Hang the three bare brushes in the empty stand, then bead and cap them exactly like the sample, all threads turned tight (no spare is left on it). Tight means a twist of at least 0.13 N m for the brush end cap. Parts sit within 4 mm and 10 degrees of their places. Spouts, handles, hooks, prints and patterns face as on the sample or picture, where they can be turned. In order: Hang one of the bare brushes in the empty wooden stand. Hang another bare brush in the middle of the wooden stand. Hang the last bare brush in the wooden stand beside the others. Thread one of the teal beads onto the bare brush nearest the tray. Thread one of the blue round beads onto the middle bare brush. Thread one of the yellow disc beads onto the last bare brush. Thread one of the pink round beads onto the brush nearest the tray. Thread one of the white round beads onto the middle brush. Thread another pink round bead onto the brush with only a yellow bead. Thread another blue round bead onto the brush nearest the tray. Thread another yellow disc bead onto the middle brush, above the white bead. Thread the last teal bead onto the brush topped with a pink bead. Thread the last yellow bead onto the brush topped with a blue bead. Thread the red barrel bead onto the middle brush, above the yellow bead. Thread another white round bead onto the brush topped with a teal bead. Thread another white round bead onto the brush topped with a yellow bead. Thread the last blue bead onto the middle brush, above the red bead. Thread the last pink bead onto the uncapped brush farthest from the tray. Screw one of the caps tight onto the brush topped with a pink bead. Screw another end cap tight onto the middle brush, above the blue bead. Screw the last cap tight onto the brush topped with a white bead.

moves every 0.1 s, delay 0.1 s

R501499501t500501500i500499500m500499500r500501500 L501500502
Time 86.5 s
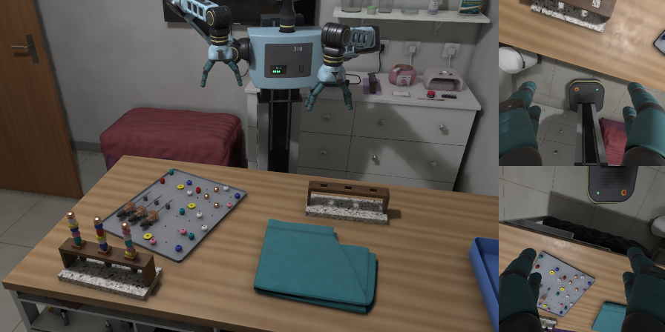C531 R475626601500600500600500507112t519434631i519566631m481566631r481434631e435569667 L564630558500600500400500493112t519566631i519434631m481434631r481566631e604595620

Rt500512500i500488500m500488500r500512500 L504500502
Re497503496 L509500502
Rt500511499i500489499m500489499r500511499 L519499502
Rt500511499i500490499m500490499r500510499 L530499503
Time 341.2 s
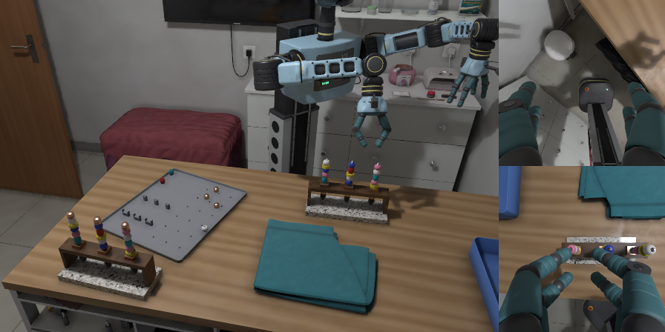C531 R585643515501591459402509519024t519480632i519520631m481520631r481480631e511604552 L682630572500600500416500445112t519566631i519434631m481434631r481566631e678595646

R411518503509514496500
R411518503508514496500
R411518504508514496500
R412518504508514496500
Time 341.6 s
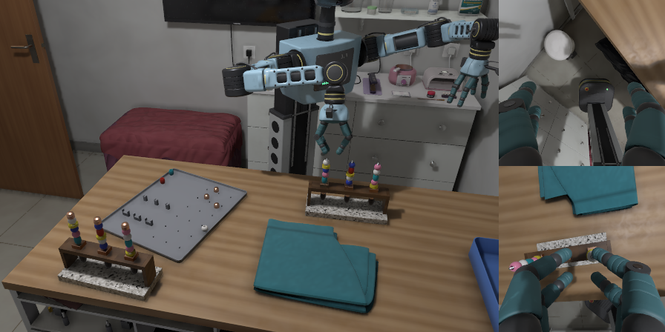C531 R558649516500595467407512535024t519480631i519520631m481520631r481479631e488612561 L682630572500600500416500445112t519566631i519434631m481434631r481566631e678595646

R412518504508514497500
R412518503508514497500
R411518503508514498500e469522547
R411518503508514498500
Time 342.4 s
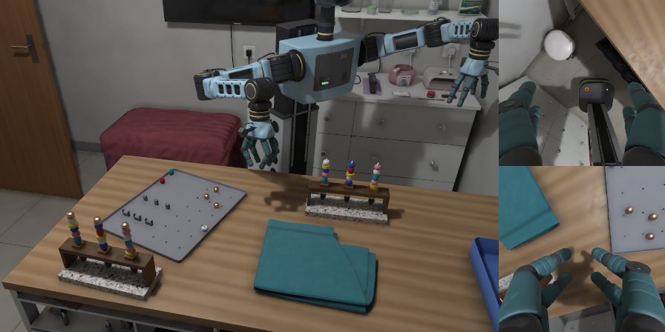C531 R501661517501599485424510564024t519480631i519520631m481520631r481479631e463626591 L681630572500600500416500445112t519566631i519434631m481434631r481566631e678595646

R431539503508516500500
R447550503508515500500
R466559502507514500500
R481561502506512501500
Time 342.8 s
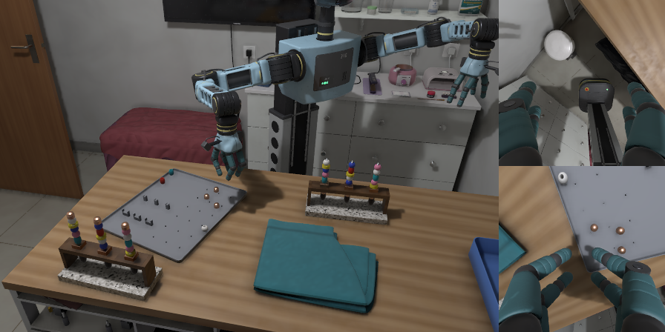C531 R480674518501600495435505576024t519480631i519520631m481520631r481479631e462627595 L681630572500600500416500445112t519566631i519434631m481434631r481566631e678595646

R491551502505510501500e503501492
R496538502503507501500
R498522502
hold
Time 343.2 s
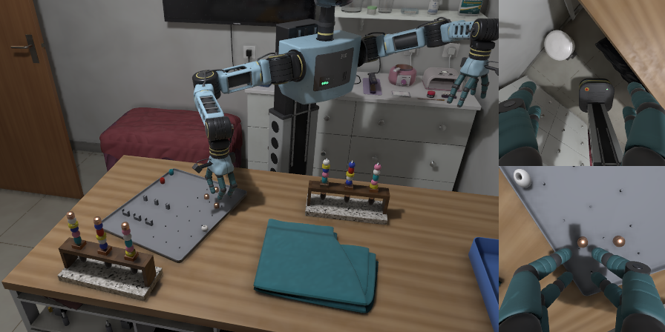C531 R477689518500600500443500582024t519480631i519520631m481520631r481479631e462627593 L682630572500600500416500445112t519566631i519434631m481434631r481566631e678595646

R500503501500501500500
hold
hold
hold
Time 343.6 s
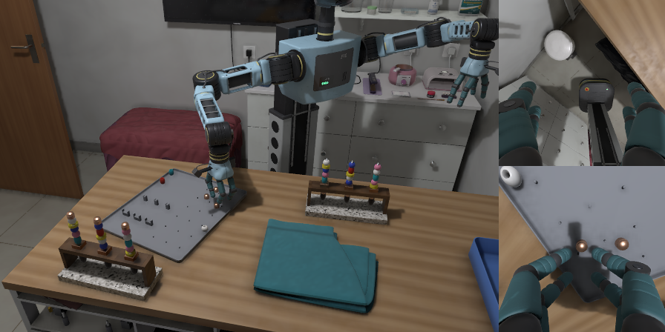C531 R477691518500600500444500583024t519480631i519520631m481520631r481479631e462627593 L682630572500600500416500445112t519566631i519434631m481434631r481566631e678595646

hold
R500499502
hold
R501499503
hold
R501499502
hold
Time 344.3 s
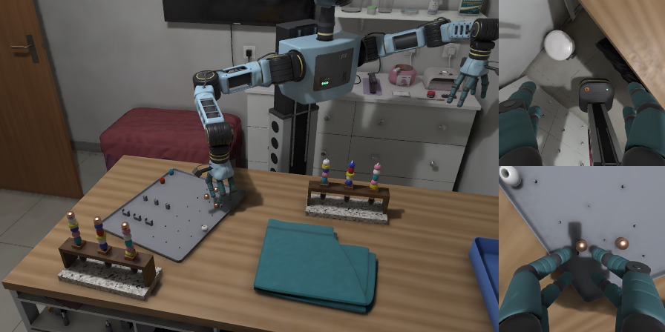C531 R477691518500600500444500583024t519480631i519520631m481520631r481479631e462627593 L682630572500600500416500445112t519566631i519434631m481434631r481566631e678595646

hold
R501506501
R501512501
R501518501
R500518501
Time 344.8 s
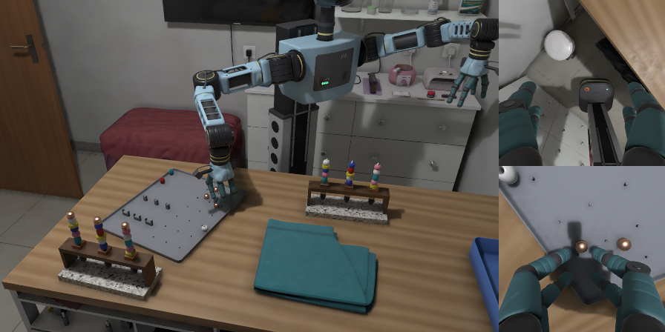C531 R477694518500600501444500583024t519480631i519520631m481520631r481479631e462627593 L682630572500600500416500445112t519566631i519434631m481434631r481566631e678595646

R500513501499500500500
hold
hold
hold
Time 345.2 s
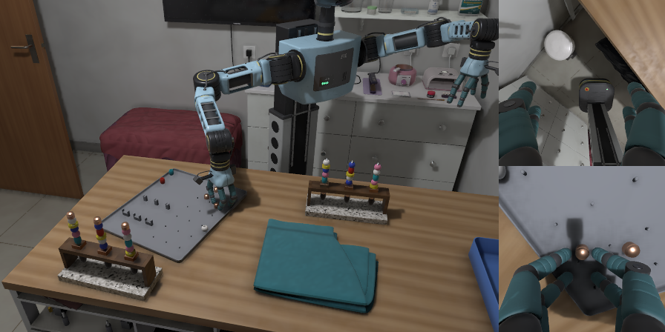C531 R477698518500600500444500583024t519480631i519520631m481520631r481479631e463627592 L682630572500600500416500445112t519566631i519434631m481434631r481566631e678595646

hold
Rt500504501i500494500m500496501r500506500
hold
Rt500505500m500495500
Ri500498499
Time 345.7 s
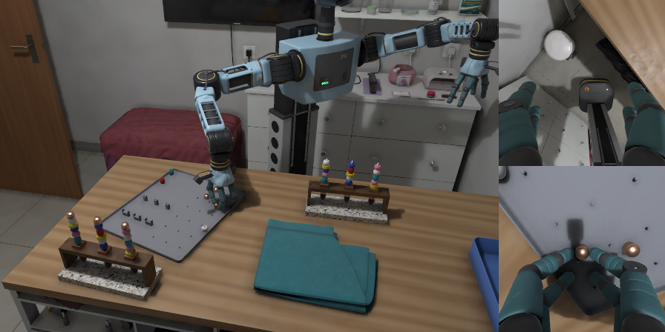C531 R477698518500600500444500583016t519483632i519515631m481517631r481483632e463627592 L682630572500600500416500445112t519566631i519434631m481434631r481566631e678595646

Rt500505498i500494498m500494498r500506498
Rt500508497i500489496m500490496r500510496
Rt500509497i500486495m500488495r500513495
R501498501
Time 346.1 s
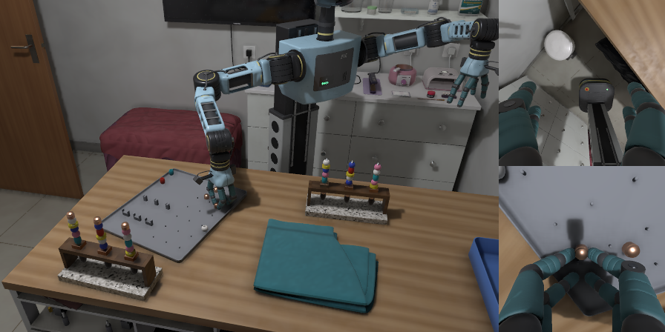C531 R477698518500600500444500583012t519485631i519514631m481510629r481490629e463627592 L681630572500600500416500445112t519566631i519434631m481434631r481566631e678595646

R501492501
R502484501500499500500
R510475500500492500500t500508497
R522468499500482500500
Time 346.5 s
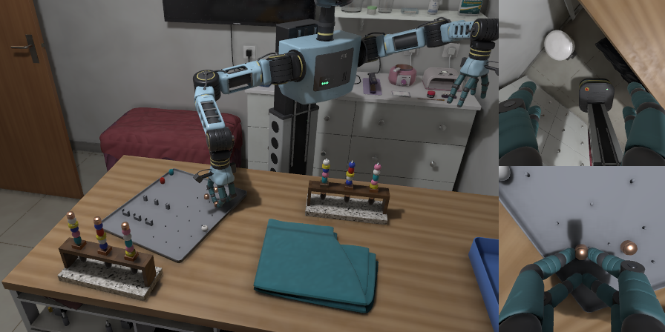C531 R478694518500600500443500582012t519486631i519514631m481507628r481494628e462627592 L681630572500600500416500445112t519566631i519434631m481434631r481566631e678595646

R539463497500467500500
R554461495500455500500e508495481
R566460493500445500500e512493473
R573459492500439500500e517491466
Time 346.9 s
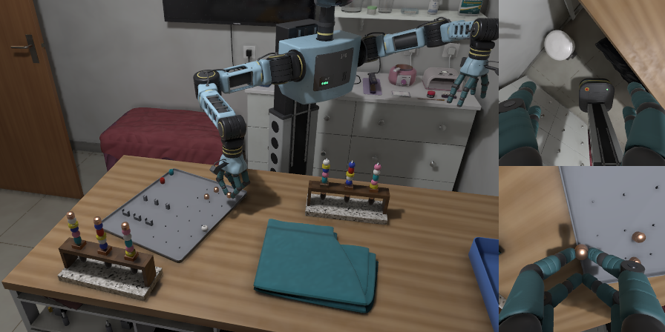C531 R492683516500600500414500552012t519486631i519514631m481507628r481494628e464625588 L682630572500600500416500445112t519566631i519434631m481434631r481566631e678595646

R576457492500436500500
R577456493500434500500
R578456493501434500500
R578457493501434499500
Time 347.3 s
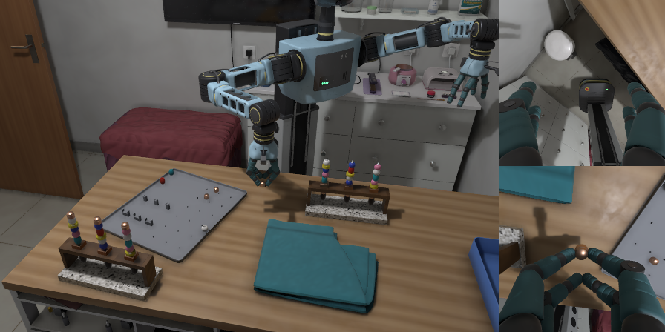C531 R513671513499600499400499493012t519486631i519514631m481507628r481494628e469622579 L682630572500600500416500445112t519566631i519434631m481434631r481566631e678595646

R578457493501434499500
R578457493500434499500
R579458493500434499500e553472461
R580459493500434499500e559471464
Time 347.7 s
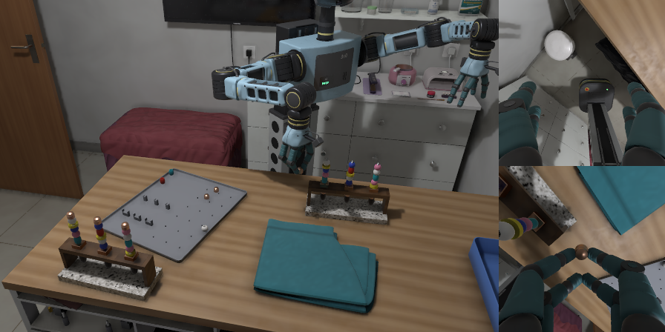C531 R540657510500600500436500423012t519486631i519514631m481507628r481494628e485613563 L682630572500600500416500445112t519566631i519434631m481434631r481566631e678595646

R582465492500433499500e565473468
R584472492500433499500e571476472
R584483492500434499500
R582493493499437499500
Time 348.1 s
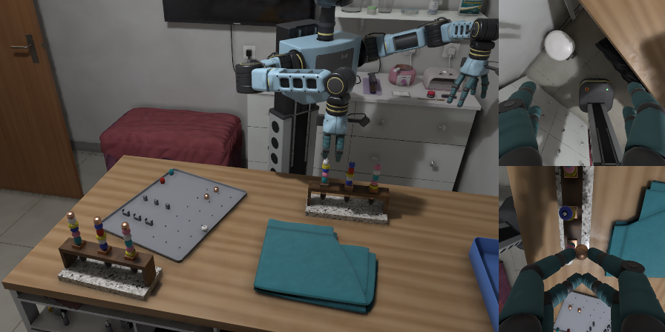C531 R566647507499600501502501400012t519486631i519514631m481507628r481494628e506605553 L682630572500600500416500445112t519566631i519434631m481434631r481566631e678595646

R573502494499444499500
R562507495499453499500
R545509496499465499500
R530508498499476499500
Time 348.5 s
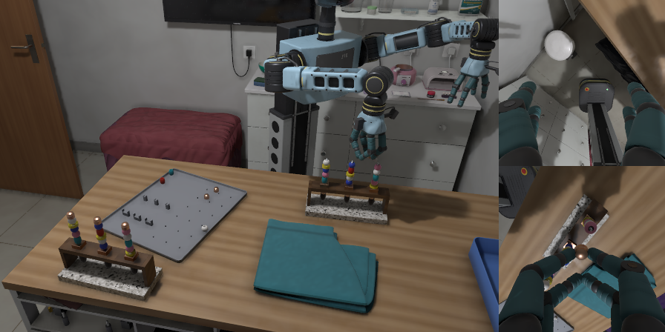C531 R587648505499600501554501416012t519486631i519514631m481507628r481494628e526604550 L682630572500600500416500445112t519566631i519434631m481434631r481566631e678595646

R516505499499486499500
R507503500
hold
hold
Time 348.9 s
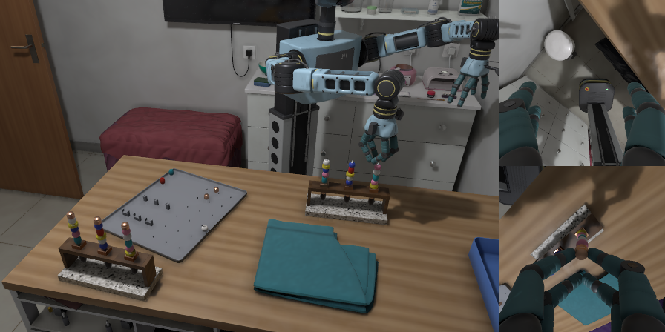C531 R591649505500600500564500423012t519486631i519514631m481507628r481494628e529605550 L682630572500600500416500445112t519566631i519434631m481434631r481566631e678595647

Ri500486494
hold
hold
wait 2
R499499501
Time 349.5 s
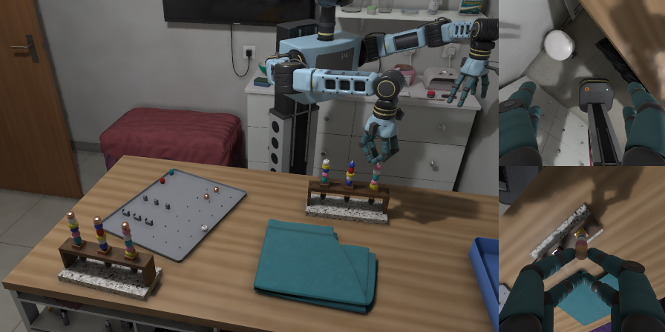C531 R591650505500600500564500423012t519486631i519513631m481507628r481494628e529605550 L682630572500600500416500445112t519566631i519434631m481434631r481566631e678595646

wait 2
R498502501
R498505500
R498507500
R499507501
R499507501
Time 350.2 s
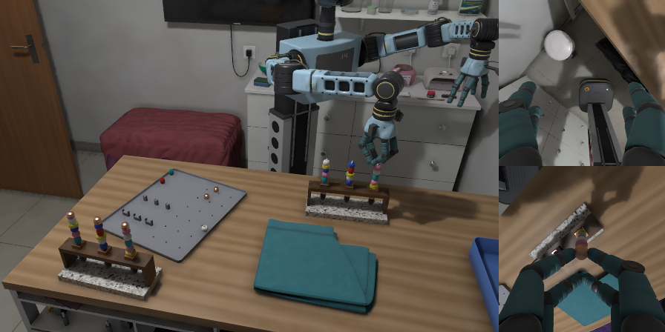C531 R591651504500600500564500423012t519486631i519513631m481507628r481494628e529605550 L682630572500600500416500445112t519566631i519434631m481434631r481566631e678595646

R499506502500501500500
R498504502500506500500
R498502503500514500500
R497501505500527500500
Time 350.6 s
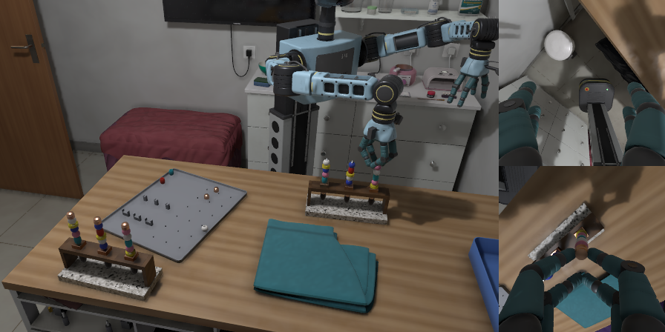C531 R590653504500600500562500421012t519486631i519513631m481507628r481494628e528606550 L682630572500600500416500445112t519566631i519434631m481434631r481566631e678595646

R497500507500539500500
R497500510500553500500
R498500512500565500500
R499500513500572500500e495495501
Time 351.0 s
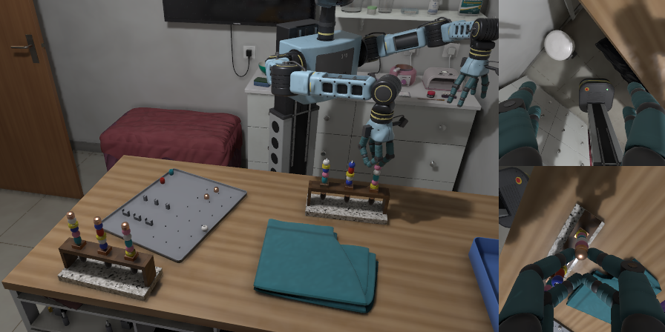C531 R590653506500600500523500403011t518486631i519513631m481507628r481494628e526606550 L682630572500600500416500445112t519566631i519434631m481434631r481566631e678595646

R501500513500576500500e497494501
R504500512500577500500e501494501
R506500511500578500500e503495501
R508500510500578500500
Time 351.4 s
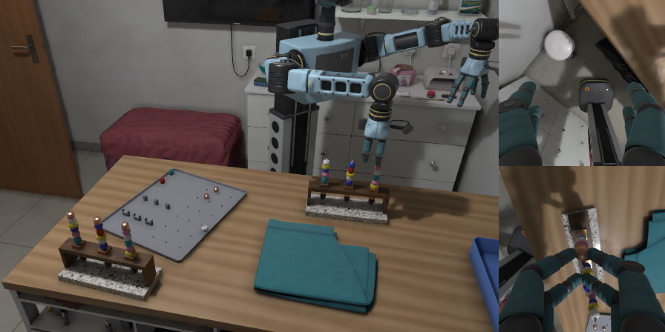C531 R590653510500600500446500416011t518486631i519513631m481507628r481494628e525604550 L682630572500600500416500445112t519566631i519434631m481434631r481566631e678595646

R510500508500578500500
R511500506500578500500
R511500503500579500500
R512500501500579500500
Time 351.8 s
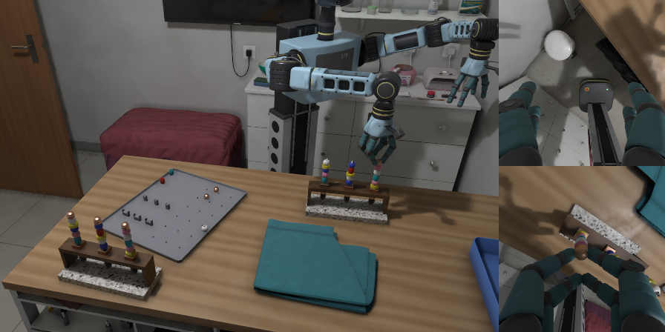C531 R593653512500600500401500484011t518486631i519513631m481507628r481494628e527603550 L682630572500600500416500445112t519566631i519434631m481434631r481566631e678595646

R511500498500578500500
R510500496500578500500e519495502
R509500493500578500500
R507500491500578500500
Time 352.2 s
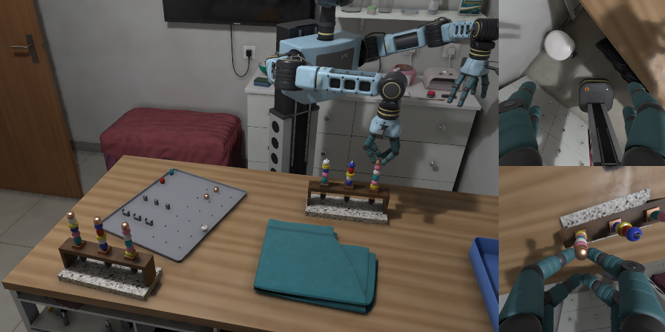C531 R597653511500600500423500563011t518486631i519513631m481507628r481494628e532602551 L682630572500600500416500445112t519566631i519434631m481434631r481566631e678595646

R505500490500578500500
R502500490500578500500
R499500489499578500500
R497500489499578500500
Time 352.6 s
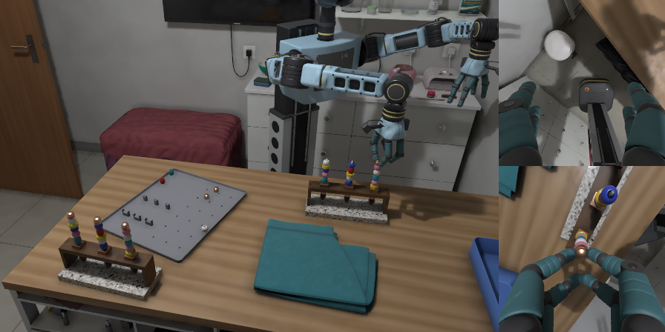C531 R599653508500600500485500599011t518486631i519513631m481507628r481494628e535601552 L682630572500600500416500445112t519566631i519434631m481434631r481566631e678595646

R495500490499578500500
R493500491500578500500
R491500492500578500500e503497502
R489500495500578500500e500495501
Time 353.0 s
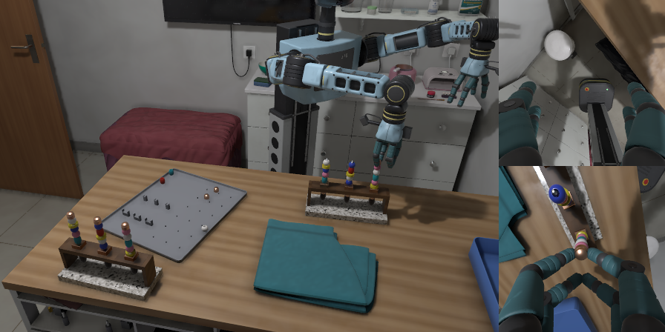C531 R598653505500600500564500577011t518486631i519513631m481507628r481494628e537601552 L682630572500600500416500445112t519566631i519434631m481434631r481566631e678595646

R488500497500576500500
R488500499500568500500
R490500500500555500500
R493500501500536500500
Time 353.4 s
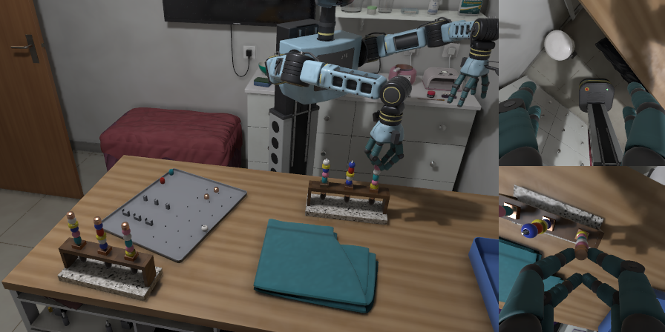C531 R595653503500600500600500507011t518486631i519513631m481507628r481494628e535599552 L682630572500600500416500445112t519566631i519434631m481434631r481566631e678595646

R496500501500520500500
hold
hold
hold
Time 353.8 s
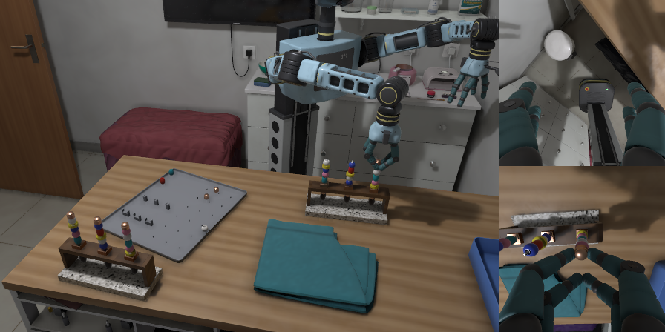C531 R593653503500600501597500475011t518486631i519513631m481507628r481494628e534599552 L682630572500600500416500445112t519566631i519434631m481434631r481566631e678595646

hold
Rt500506498i500490496m500497499r500503499
R499500502500499500500t500502500i500497499m500499500r500501500
R500500502499498500500t500499500i500501500m500501500r500499500
R500500502499495500500t500497500i500503500m500503500r500497500
R502500501500483500500t500497500i500503500m500503500r500497500
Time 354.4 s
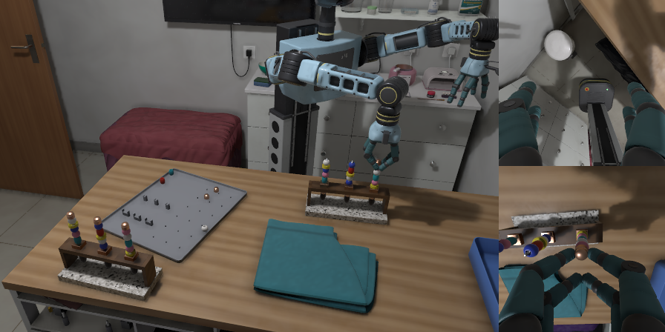C531 R593653503500600500597500476014t518484631i519515631m481508628r481493628e534599552 L682630572500600500416500445112t519566631i519434631m481434631r481566631e678595646

R504500501500468500500m500503500r500497500
R507500502500451500500
R509500503500438500500i500501500m500504501r500495501
R510500505500430500500m500505502r500495502
